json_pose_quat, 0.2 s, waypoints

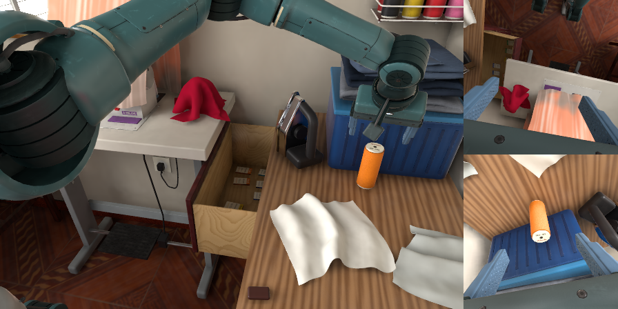R 433 -649 435, 49 -9 -87, 18 98 0, 92. L 412 -61 810, 0 0 -100, 0 100 0, 110. Camera -189 -486 784, 80 19 -57, 22 -98 -3
{"right": {"position": [0.433, -0.649, 0.435], "rotation": [0.255, 0.088, 0.963, -0.024], "gripper": 0.092}, "left": {"position": [0.412, -0.061, 0.810], "rotation": [0.000, 0.000, 1.000, 0.000], "gripper": 0.110}}

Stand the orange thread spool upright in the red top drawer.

{"right": {"position": [0.462, -0.657, 0.401], "rotation": [0.289, 0.099, 0.952, -0.030]}}
